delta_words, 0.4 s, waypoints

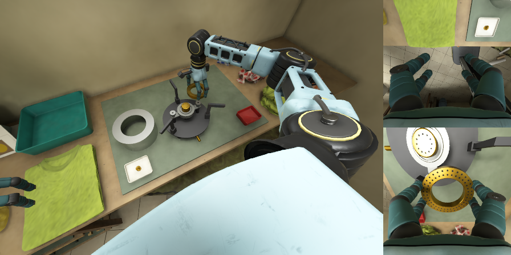R 27 491 512, 0 100 0, -46 0 89, 85, tips 19 -50 132, 19 52 132, -19 52 132, -19 -50 133. L -407 352 11, 2 100 1, 89 -3 46, 62, tips 19 39 131, 19 -39 131, -19 -39 131, -19 39 131. Base. Head -34 59. Camera 665, 0 86 51, 100 0 0

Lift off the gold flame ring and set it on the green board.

R right 102 down 40 away 34 tipaway 0 close 15t500532497i500448491m500448491r500551491 L right 1 near 1 open 1t500500500i500500500m500500500r500500500 B500500500
